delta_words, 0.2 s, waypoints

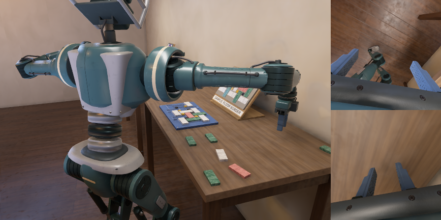R 480 430 897, 0 100 0, 65 0 76, 41. L -420 333 1281, 0 100 0, 86 0 50, 110. Base. Camera 485, -1 36 93, 100 3 0

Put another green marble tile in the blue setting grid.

R right 80 near 60 cw 15 L right 0 tipaway 0 B501500501
